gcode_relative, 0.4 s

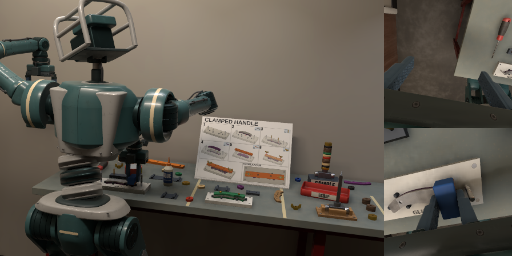R 255 -49 849, 1 1 -100, 4 -100 -1, 30. L 367 430 1156, 0 0 -100, 0 -100 0, 110. Base. Camera -1151 -572 1388, 96 20 -21, 21 -98 5

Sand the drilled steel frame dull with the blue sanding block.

T1 G91 G1 X0.6 Y86.2 Z0.1 A1.0 B0.0 C0.1 S21.0
